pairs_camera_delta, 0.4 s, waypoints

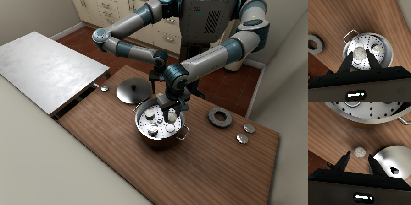R 40 -72 937, 3 60 80, -100 -4 7, 72. L 84 69 677, 4 60 80, -90 37 -23, 52. Base. Camera 1586, -4 -60 -80

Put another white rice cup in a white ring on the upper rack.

R: position x=+0 y=+17 z=+22 | L: position x=+2 y=+26 z=+32 rotation rx=-0.1 ry=+0.0 rz=+0.0 grip=-2
